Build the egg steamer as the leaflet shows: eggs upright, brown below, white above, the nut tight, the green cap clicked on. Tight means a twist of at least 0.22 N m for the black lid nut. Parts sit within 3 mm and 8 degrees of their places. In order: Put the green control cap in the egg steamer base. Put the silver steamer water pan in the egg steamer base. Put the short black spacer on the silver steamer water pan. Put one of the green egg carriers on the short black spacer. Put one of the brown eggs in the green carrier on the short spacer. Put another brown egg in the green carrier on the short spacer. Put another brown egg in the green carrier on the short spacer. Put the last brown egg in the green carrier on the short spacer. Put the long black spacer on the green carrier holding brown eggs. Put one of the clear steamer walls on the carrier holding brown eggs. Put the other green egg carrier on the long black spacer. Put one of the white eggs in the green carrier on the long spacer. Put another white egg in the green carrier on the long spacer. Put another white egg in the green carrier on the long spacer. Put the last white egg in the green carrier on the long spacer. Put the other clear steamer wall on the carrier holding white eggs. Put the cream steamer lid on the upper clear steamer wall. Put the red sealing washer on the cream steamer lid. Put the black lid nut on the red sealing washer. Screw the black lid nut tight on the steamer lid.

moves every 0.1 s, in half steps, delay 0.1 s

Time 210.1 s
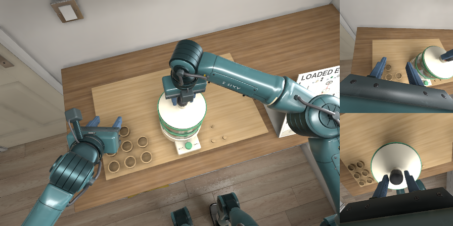C569 R508645317501600499595499530043e575599287 L454633299501569573600501497054e418610193

R500500500500386500500
R500502500500388500500
R500502500500388500500
R500500500499386502500
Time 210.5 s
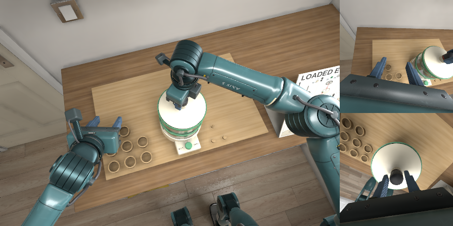C569 R508645317501600499543500590043e575601288 L454633299501569573600501497054e418610193

R500498500499386502500
R500500500500386500500
R500500500500388500500
R500500500500388500500
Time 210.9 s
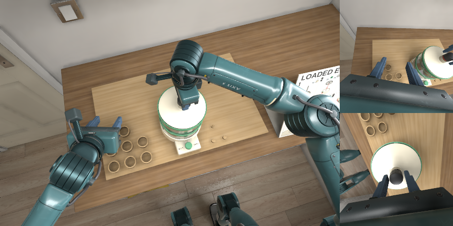C569 R508645317501600500463501593043e575602288 L454633299501569573600501497054e418610193

R500500500499386502500
R500500500499386502500
R500500500500388500500
R500500500500388500500
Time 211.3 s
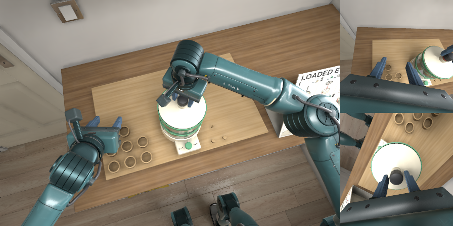C569 R508645317500600500407501536043e576603289 L454633299501569573600501497054e418610193

R500500500500386500500
R500500500500386500500
R500500500500388500500
R500502500500388500500
